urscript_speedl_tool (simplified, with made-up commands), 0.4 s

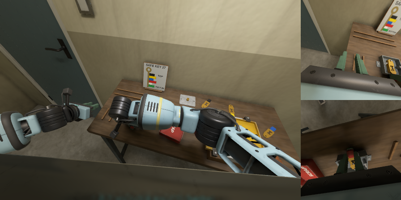R -91 539 305, 7 97 24, -96 1 27, 19. L -290 472 379, 21 60 77, 97 1 -26, 26. Base. Camera 1421, 0 75 66, 100 0 0

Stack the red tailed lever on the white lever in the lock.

right: speedl(in_tool([0.003, 0.000, 0.013, 0.00, 0.00, 0.00]), a=5)
right: rq_move(254)
left: speedl(in_tool([0.000, 0.000, 0.000, 0.00, 0.00, 0.00]), a=5)
left: rq_move(195)
set_base([0.000, 0.000, 0.000])
